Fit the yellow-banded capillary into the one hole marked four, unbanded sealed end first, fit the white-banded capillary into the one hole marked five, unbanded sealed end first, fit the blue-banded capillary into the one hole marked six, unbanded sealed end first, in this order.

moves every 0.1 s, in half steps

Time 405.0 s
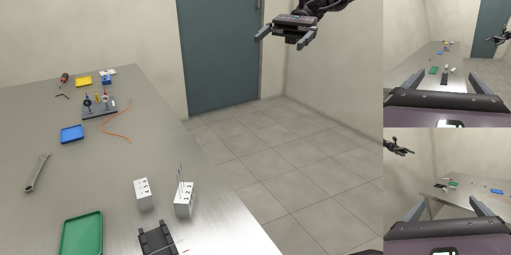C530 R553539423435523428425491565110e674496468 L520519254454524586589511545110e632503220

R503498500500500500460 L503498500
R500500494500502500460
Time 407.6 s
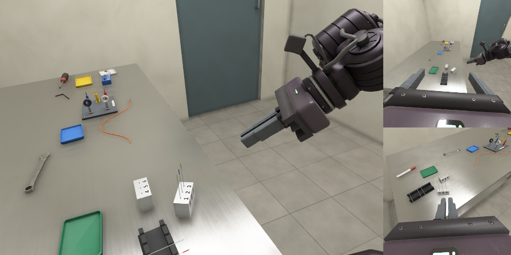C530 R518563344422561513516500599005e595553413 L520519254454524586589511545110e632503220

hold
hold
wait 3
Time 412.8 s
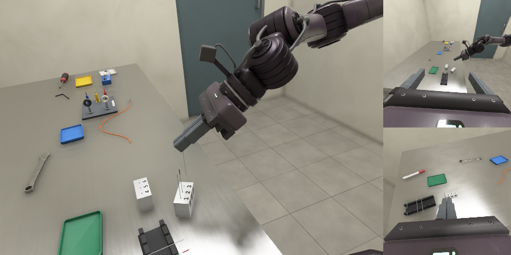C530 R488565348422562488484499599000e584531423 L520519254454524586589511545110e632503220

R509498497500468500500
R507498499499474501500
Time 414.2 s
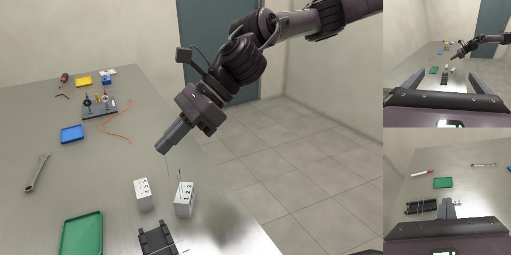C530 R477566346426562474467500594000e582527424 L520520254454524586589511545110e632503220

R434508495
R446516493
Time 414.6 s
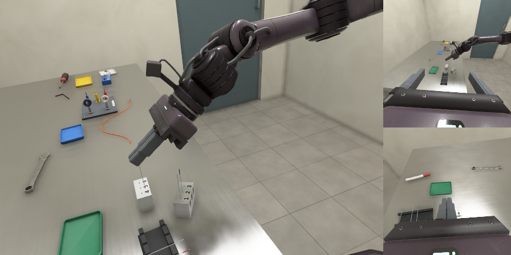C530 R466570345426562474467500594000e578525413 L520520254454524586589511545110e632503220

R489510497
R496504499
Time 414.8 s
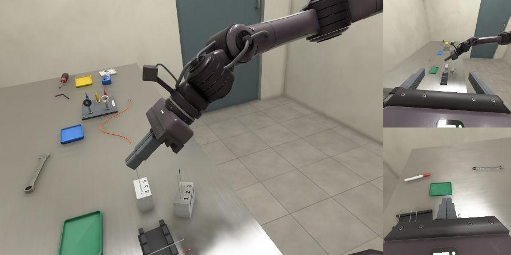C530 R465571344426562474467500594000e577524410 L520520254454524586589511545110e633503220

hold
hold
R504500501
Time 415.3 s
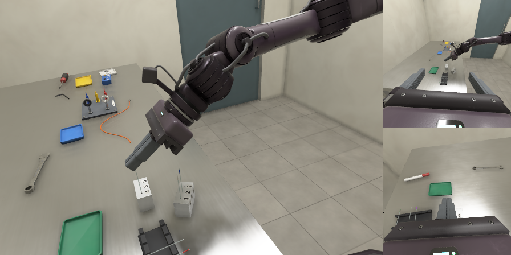C530 R465572344426562474467500594000e577525410 L520519254454524586589511545110e632503220

R504502501
hold
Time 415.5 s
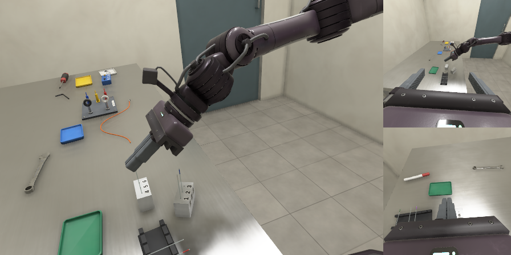C530 R465572344426562474467500594000e577525410 L520520254454524586589511545110e632503220

R504500501
hold
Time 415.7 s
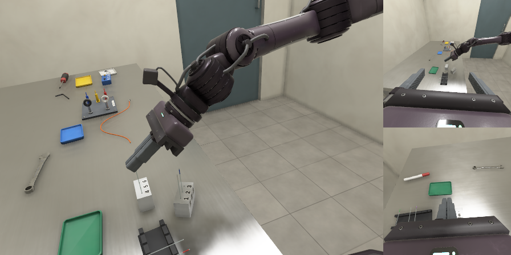C530 R465573344426562474467500594000e577525410 L520519254454524586589511545110e632503220

hold
R501498501
hold
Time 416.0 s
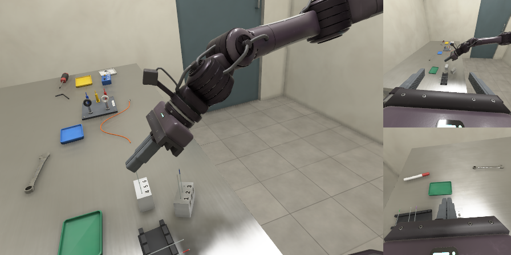C530 R465573344426562474467500594000e577525410 L520520254454524586589511545110e632503220

hold
hold
R504502501
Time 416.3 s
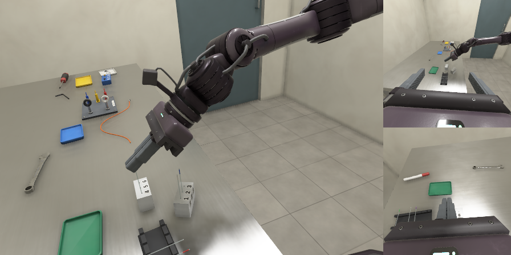C530 R465573344426562474467500594000e577525409 L520520254454524586589511545110e632503220

R504506501
R504514501
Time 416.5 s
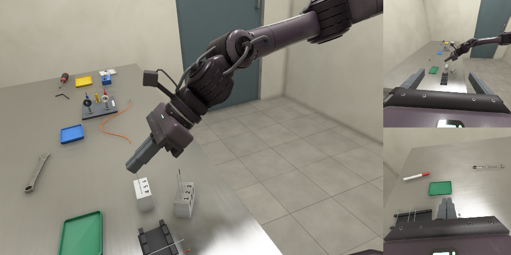C530 R465573344426562474467500594000e577525409 L520520254454524586589511545110e632503220

R503520500
R503522500
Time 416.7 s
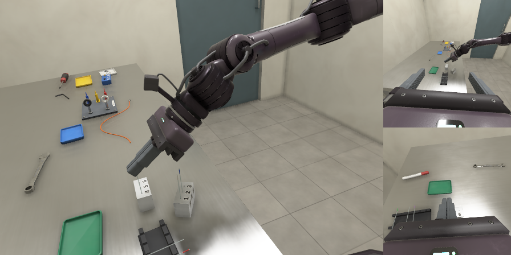C530 R465576344426562474467500594000e578526409 L520519254454524586589511545110e632503220

R504520501
R503514503
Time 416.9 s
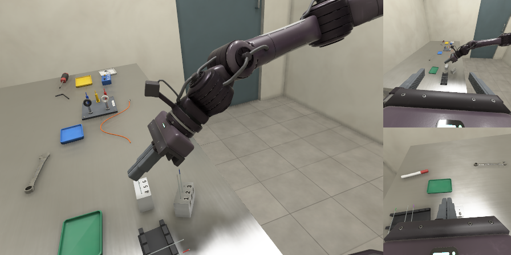C530 R465578344426562474467500594000e578527408 L520520254454524586589511545110e632503220

R503506503
hold
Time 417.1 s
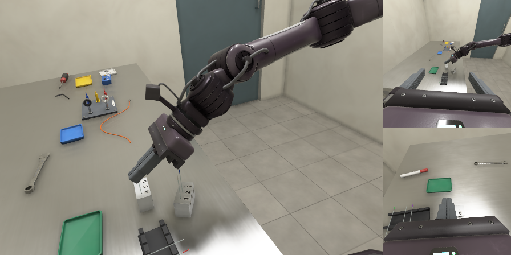C530 R465579344426562474467500594000e578527408 L520520254454524586589511545110e632503220

hold
R504498501500500500507
hold
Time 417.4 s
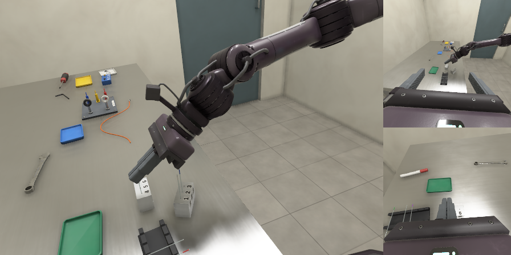C530 R465579344426562474467500594000e578527408 L520520254454524586589511545110e632503220

hold
hold
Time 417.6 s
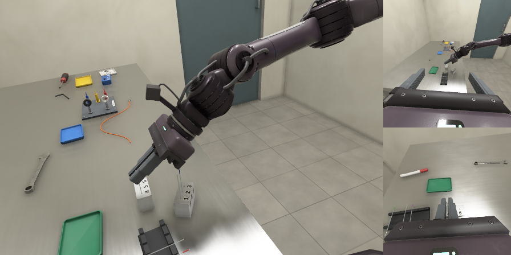C530 R465580344426562474467500594005e578527408 L520520254454524586589511545110e632503220

hold
hold
R508488503
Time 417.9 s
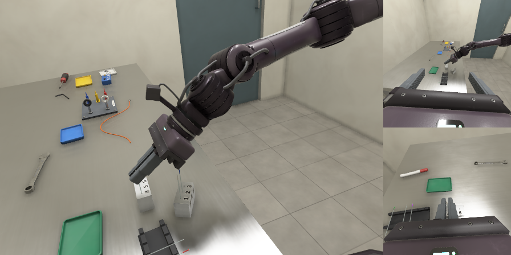C530 R465580344426562474467500594005e578527408 L520520254454524586589511545110e632503220

R514474506
R524454510
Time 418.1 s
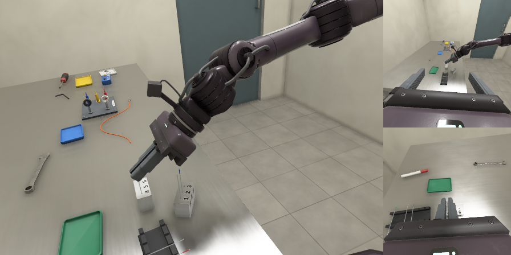C530 R466577345426562474467500594005e578527410 L520520254454524586589511545110e632503220

R535440510500502500500
R545446512501512501500
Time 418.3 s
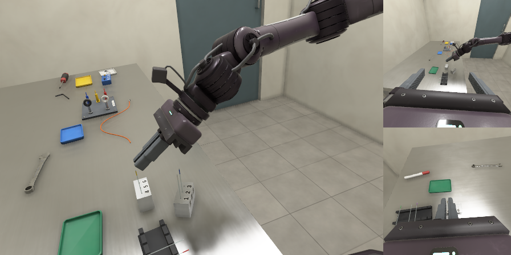C530 R469571346425562474468500595005e579526416 L520520254454524586589511544110e632503220

R553460515500522500500
R561480514500530500500
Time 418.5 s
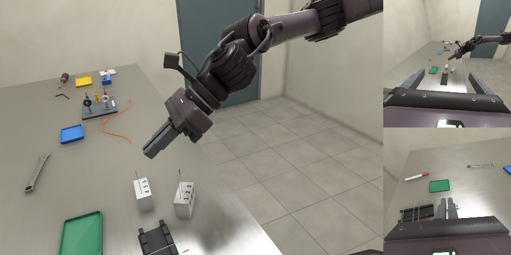C530 R475566347423561481476500597005e580526420 L520519254454524586589511545110e632503220

R565492512500536500500e513530502
R568498512500538500500e514540492
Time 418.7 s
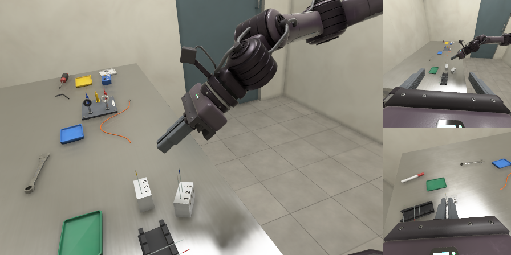C530 R482565349421561491489500599005e582530421 L520519254454524586589511545110e632503220

R569498514500538500500
R566500511500532500500
